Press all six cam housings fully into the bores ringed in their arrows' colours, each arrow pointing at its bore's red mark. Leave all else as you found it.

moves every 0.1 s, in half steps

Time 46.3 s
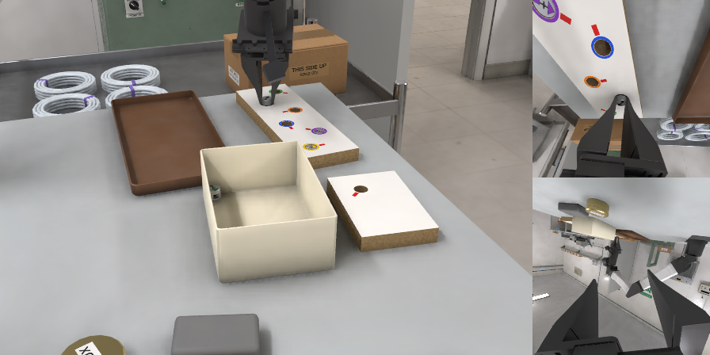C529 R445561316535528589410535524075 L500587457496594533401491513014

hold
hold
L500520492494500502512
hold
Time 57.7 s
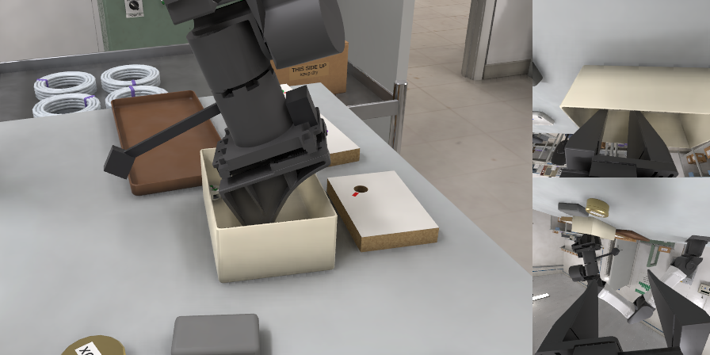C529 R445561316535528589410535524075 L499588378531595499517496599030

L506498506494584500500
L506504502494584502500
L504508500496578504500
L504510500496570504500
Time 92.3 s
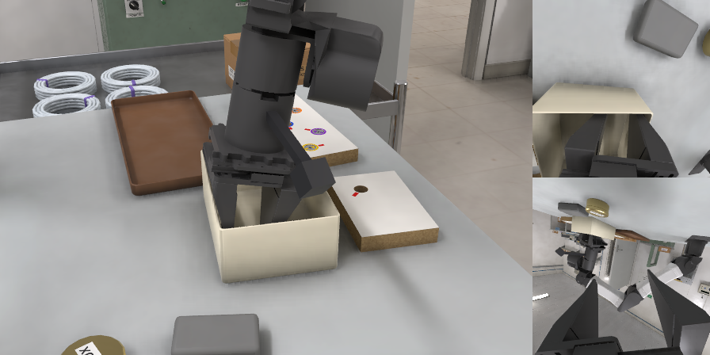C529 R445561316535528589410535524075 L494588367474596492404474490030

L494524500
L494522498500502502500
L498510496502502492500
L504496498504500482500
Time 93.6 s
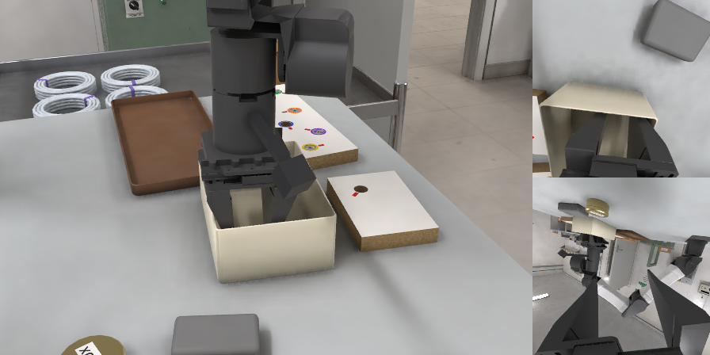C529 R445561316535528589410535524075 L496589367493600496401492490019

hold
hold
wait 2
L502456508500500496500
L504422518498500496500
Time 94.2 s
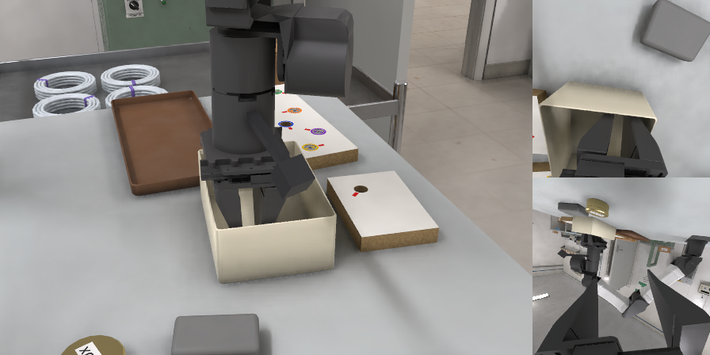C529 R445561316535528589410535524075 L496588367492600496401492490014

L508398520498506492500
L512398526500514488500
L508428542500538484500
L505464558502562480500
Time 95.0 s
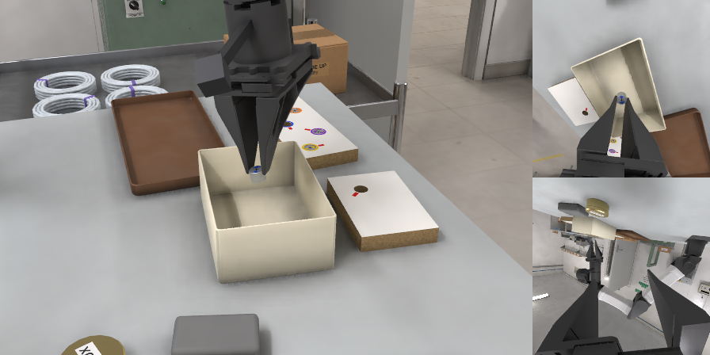C529 R445561316535528589410535524075 L498573383508600498414508550014

L509490570514582476500
L509488570518580478500
L509488566520580478500
L509488564520580480500
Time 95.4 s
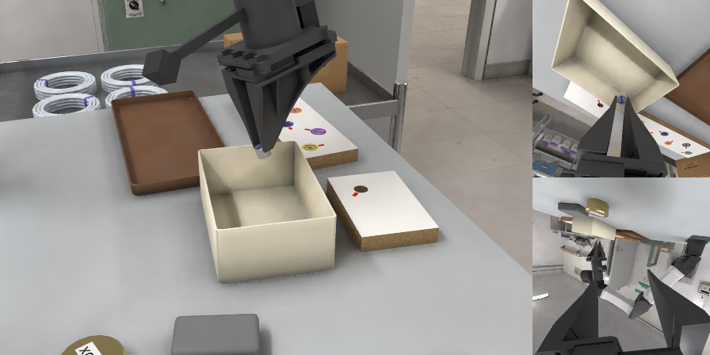C529 R445561316535528589410535524075 L500573395520598500453509588014

L509490566524580484500
L511492568526580488500
L509506570528580496500
L507518572528580504500
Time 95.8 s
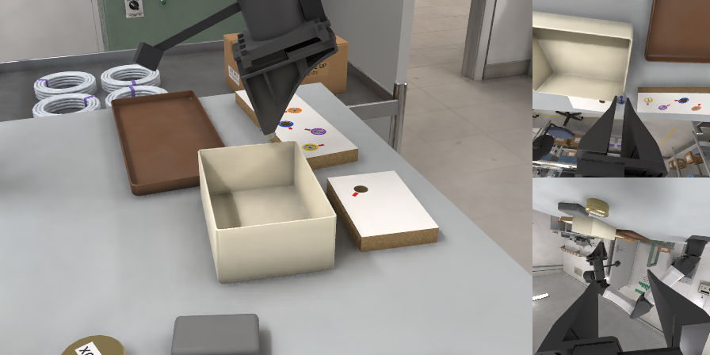C529 R445561316535528589410535524075 L501573406526596502504496600014

L511514572528580508500
L515510568528580510500
L515512566526580514500
L511516562526580516500
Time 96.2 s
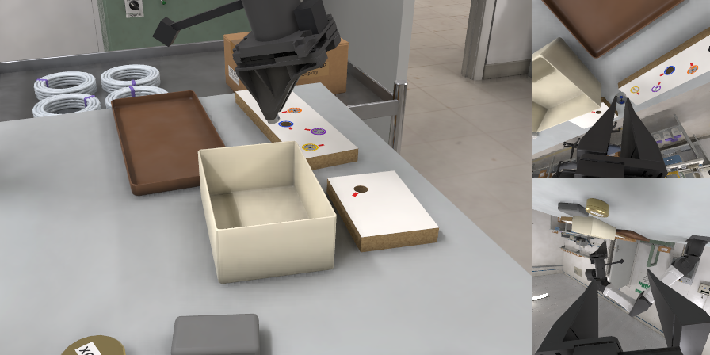C529 R445561316535528589410535524075 L503574418524597506554482582014

L503522562524578518500
L497524560522576520500
L493528558520574522500
L497530556518572524500
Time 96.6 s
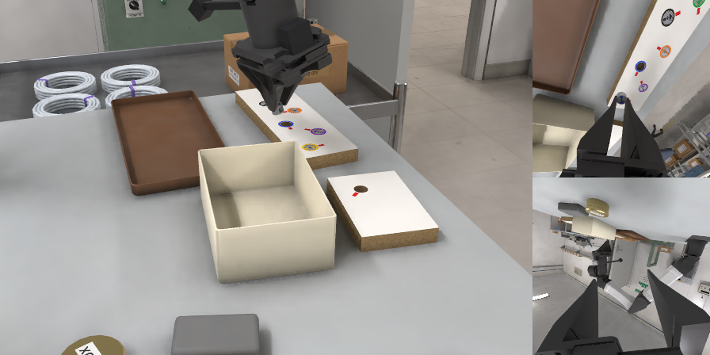C529 R445561316535528589410535524075 L505576429518598510589480542014

L501530556518570522500
L505532554516564518500
L510538546512550514500
L514544534508534512500
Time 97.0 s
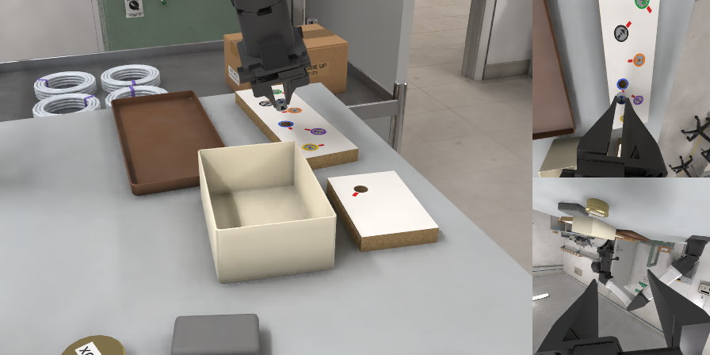C529 R445561316535528589410535524075 L506580438513598513599487501014

L508538520504518508500
hold
hold
hold
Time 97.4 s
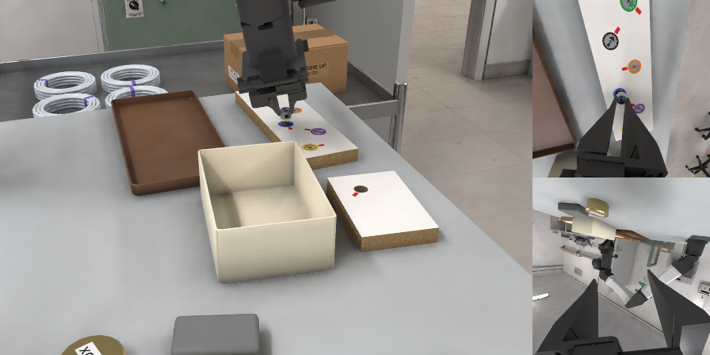C529 R445561316535528589410535524075 L507583439511598513599490493014

L500522498500496502500
L498532492500494502500
L498536494500490502500
L498530494500490502500
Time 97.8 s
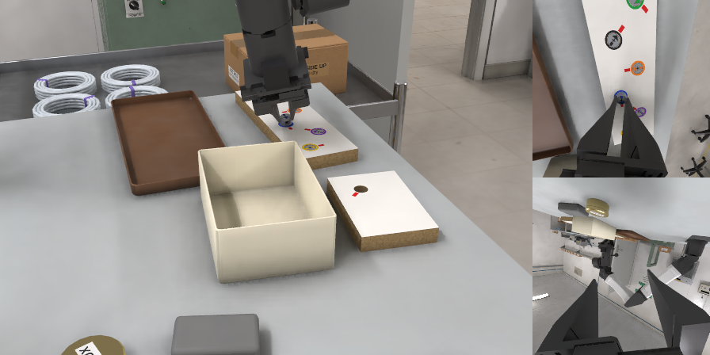C529 R445561316535528589410535524075 L508586439511598513599489497014

L494520488498494500500
L488514486496498500500
L482512492
L478512500
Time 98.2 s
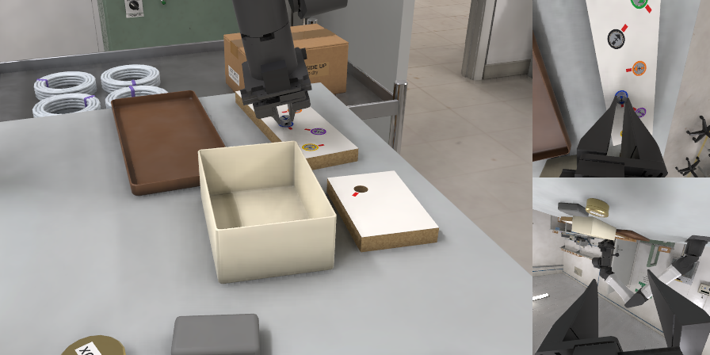C529 R445561316535528589410535524075 L507586439514598514599486499014

L476510490
L478510482496500508500
L480518492494498518500
L484522500490498528500
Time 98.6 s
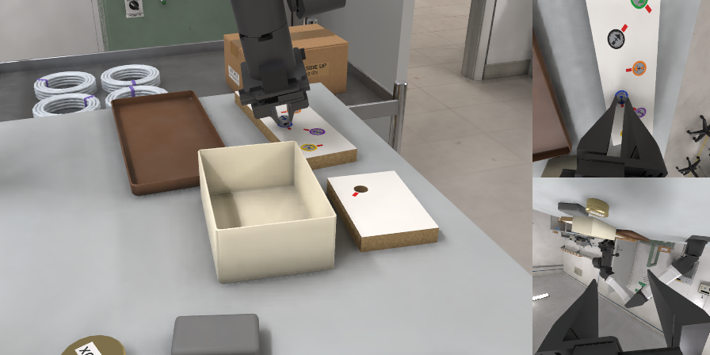C529 R445561316535528589410535524075 L507586439512598513599488499014

L490522500490500530500
L494520500490500526500
L494520500492500522500
L494520500492500520500
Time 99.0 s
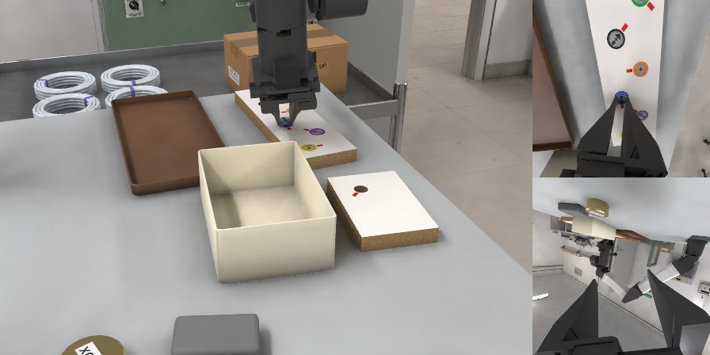C529 R445561316535528589410535524075 L507587439498600510600502499014

L494516500492500516500
L494516502494498514500
hold
L494516500
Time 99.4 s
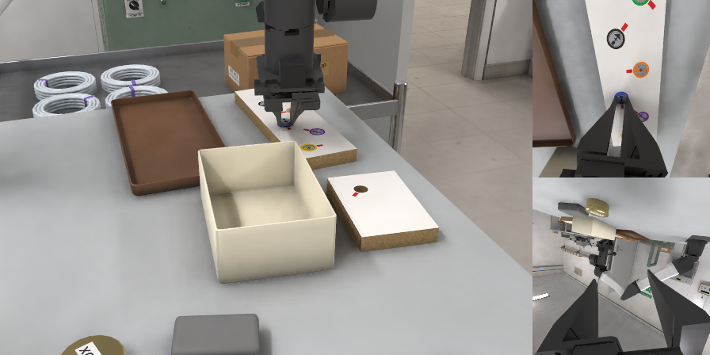C529 R445561316535528589410535524075 L507587439493599508600507499014

hold
hold
L494516502496500506512
hold
hold
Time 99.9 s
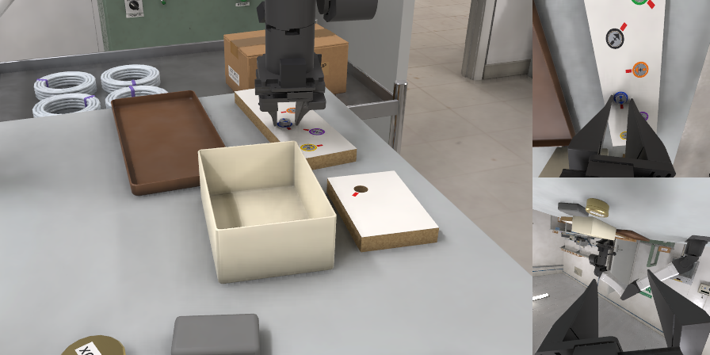C529 R445561316535528589410535524075 L508587439494599508600507499026

L492516500498498504500
L496506502498498502500
L500486504498500498500
L504476506500500494500
L504476510504500488500
L504476510506500484500
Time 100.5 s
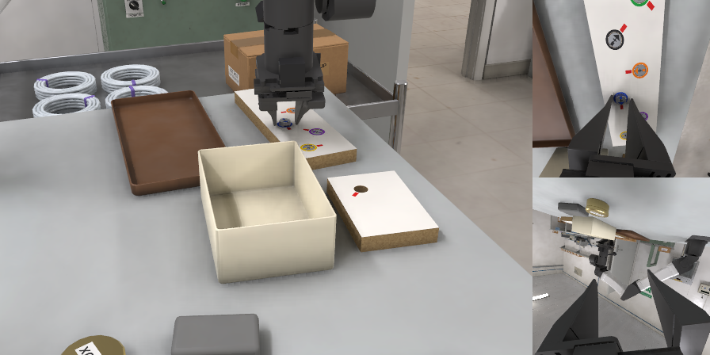C529 R445561316535528589410535524075 L508586439496600508600504499026

L500474512506500484500
L502474514506500482500
L502476514506502480500
L498482510506502484500
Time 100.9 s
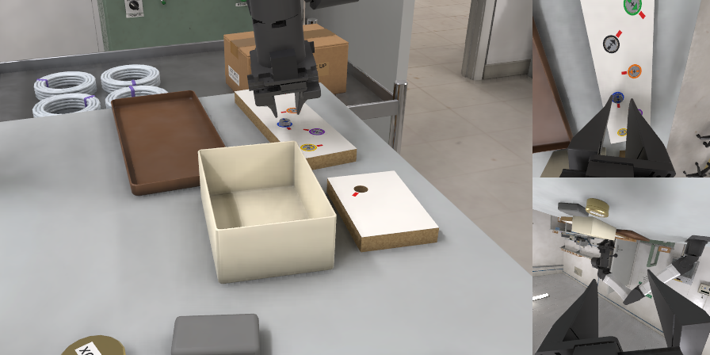C529 R445561316535528589410535524075 L508584441507599511600494498026

hold
hold
hold
L498488506502500498474
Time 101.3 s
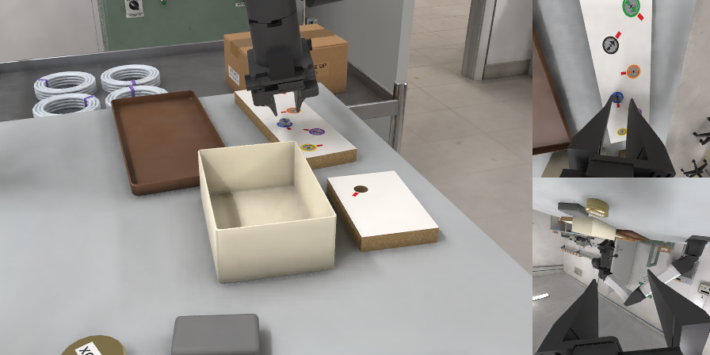C529 R445561316535528589410535524075 L508584441508599512600492498025

hold
hold
hold
L500492502504500494500
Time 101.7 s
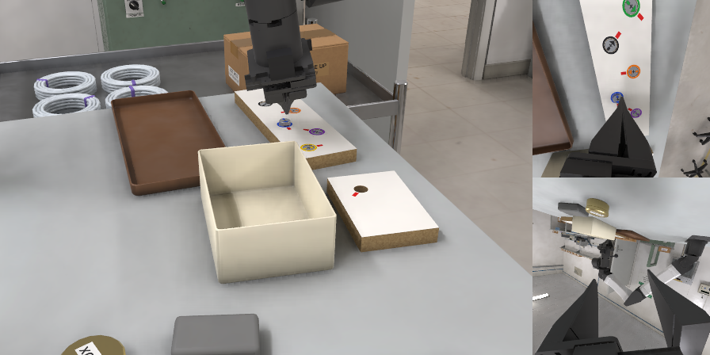C529 R445561316535528589410535524075 L508584441508599512600492498000

L500498494504500486500
L496512490
L492530488500502496500
L492538488496502504500
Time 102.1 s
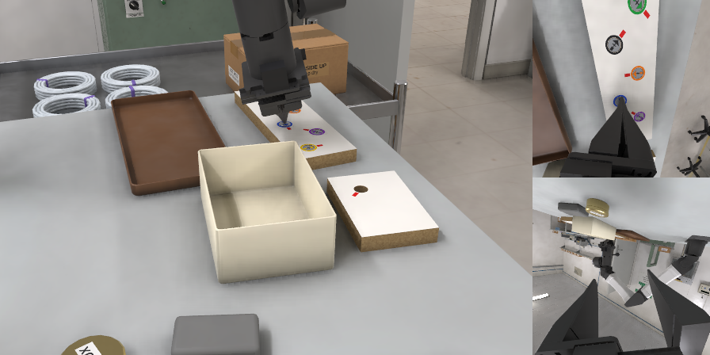C529 R445561316535528589410535524075 L507587440513598513599487498000

L486540486494502508500
L478548484494502512500
L468560482492502518500
L464564480490500520500
L464564480
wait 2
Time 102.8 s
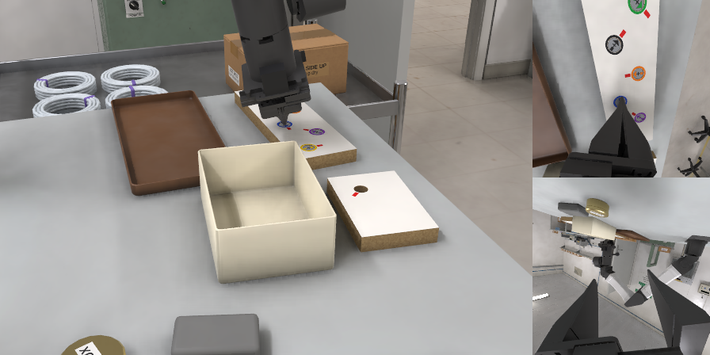C529 R445561316535528589410535524075 L507588440513598513599487498000

L474534486492498512540
L482504494494496506500
L492474504496494500500
L494450510496490496500
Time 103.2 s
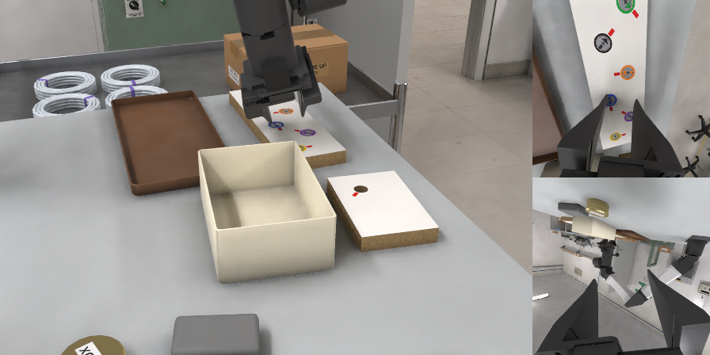C529 R445561316535528589410535524075 L507586441513598514599486500040

L496436516494472490500
L502428518490454480500
L504432520488444476500
L498444520486442480500
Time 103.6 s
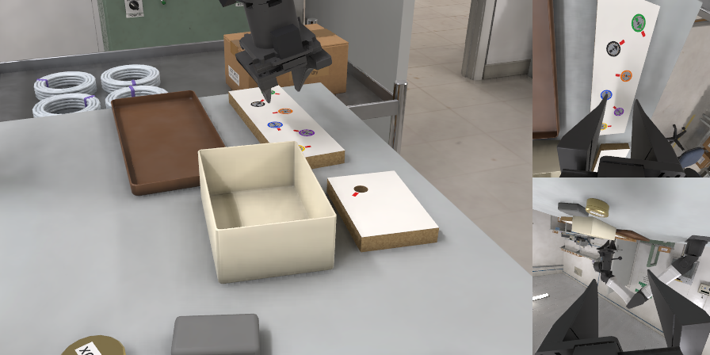C529 R445561316535528589410535524075 L507578444517598513594480528040

L496456520486442482500
L496466520486442484500
L496472518486444486500
L496472518484446486500
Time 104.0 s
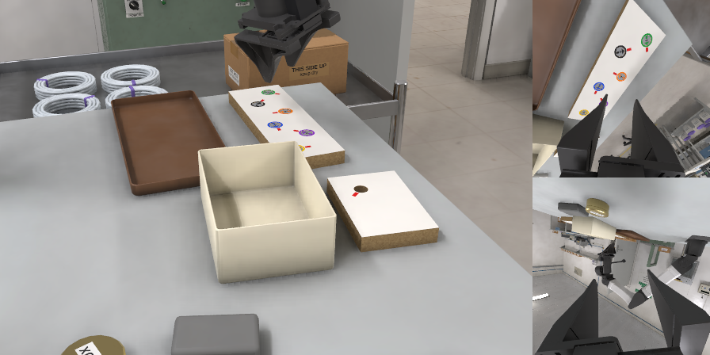C529 R445561316535528589410535524075 L506572447522597512575475561040

L496474518484448486500
L496480518484452488500
L496490514488466494500
hold
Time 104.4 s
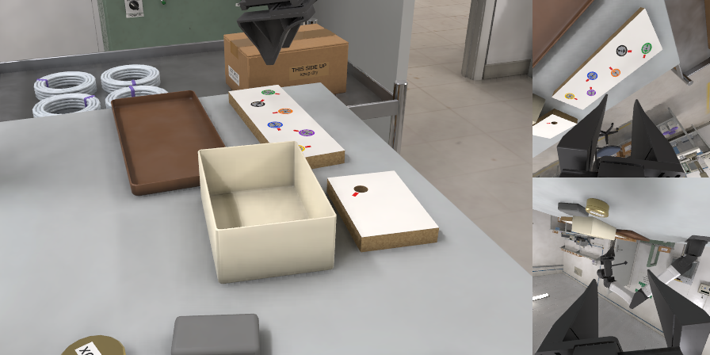C529 R445561316535528589410535524075 L505567450527596511555476580040

L500504502
hold
hold
hold
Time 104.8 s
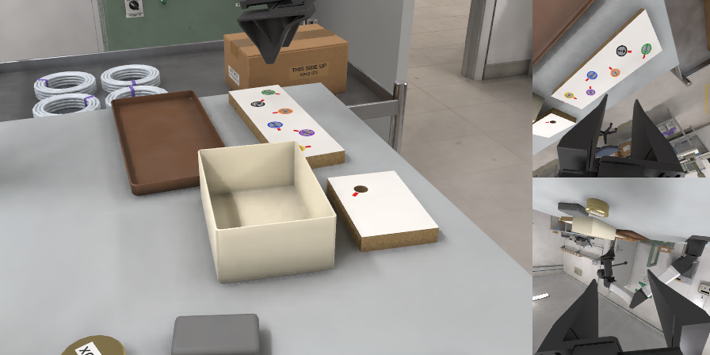C529 R445561316535528589410535524075 L505567450527596511554476580040

hold
hold
hold
hold
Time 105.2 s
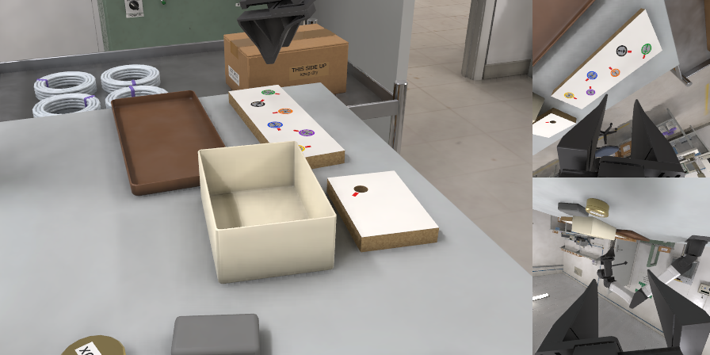C529 R445561316535528589410535524075 L505567450527596511554476580040

done
